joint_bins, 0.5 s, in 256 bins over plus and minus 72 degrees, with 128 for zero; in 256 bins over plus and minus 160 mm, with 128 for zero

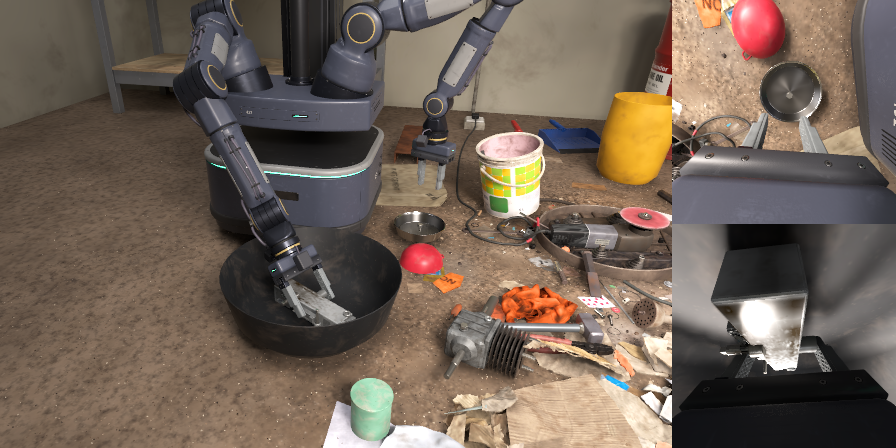R joints -10 113 12 55 -19 -10 -41, 493 183 37, 32 56 -76, -87 50 0, 81. L joints 87 52 -6 132 -12 -24 76, 49 397 171, 0 0 -100, -42 -91 0, 45. Torso joints 25. Camera 1341 425 695, -86 -20 -46, -23 97 1

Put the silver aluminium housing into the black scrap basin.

128 129 129 127 127 129 128 241 128 128 128 128 128 128 128 103 128
